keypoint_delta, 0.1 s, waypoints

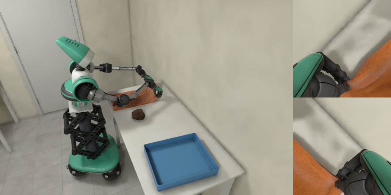R 70 1076 1571, -5 100 -3, 86 6 51, 0, tips 16 42 124, 21 53 126, 5 49 126, -13 47 122, -28 49 109. L -9 1077 1768, -6 100 -1, -98 -6 -18, 0, tips 16 -40 125, 22 -54 127, 8 -53 126, -13 -47 122, -28 -49 110. Base. Camera 1123, -2 57 82, 100 3 0

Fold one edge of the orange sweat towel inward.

R447456482516503508516500508t506541474i498474486m500487492r500500500l500500500 L451458482517502505517499505t506455471i496528486m497514492r500500500l500499500 B500500500
